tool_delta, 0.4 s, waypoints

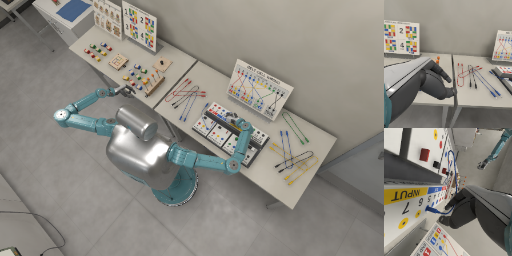R 101 1453 722, 12 55 83, -99 0 15, 11, tips 15 29 124, 15 65 125, 7 44 70. L -606 1326 861, 67 71 -23, -33 0 -95, 9, tips 15 -29 125, 15 -64 126, 6 -44 75. Base. Camera 2387, -12 91 39, 99 13 0

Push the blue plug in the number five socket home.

R488501484500500500500t500500500i500500500m500500503 L500500500500500500499t500500500i500500500m500500500
